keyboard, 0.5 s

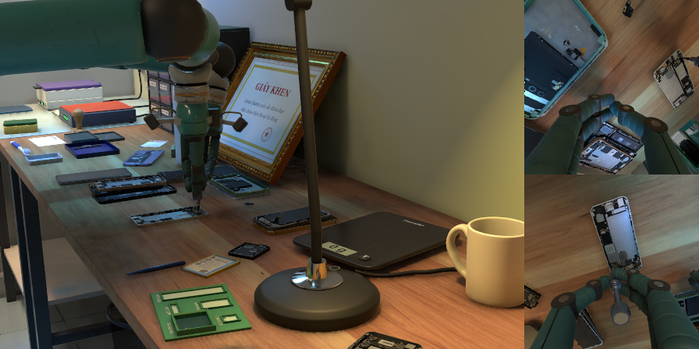R -124 327 1230, 0 100 0, -19 0 98, 3, tips 0 -10 145, 12 9 146, -12 12 145. L -137 353 1381, -20 95 -23, -34 -29 -90, 0, tips 0 6 145, 12 -4 146, -12 -3 146. Base. Camera 391, -1 25 97, 100 2 0

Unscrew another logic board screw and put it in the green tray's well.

R> d2 s1 q48 x3
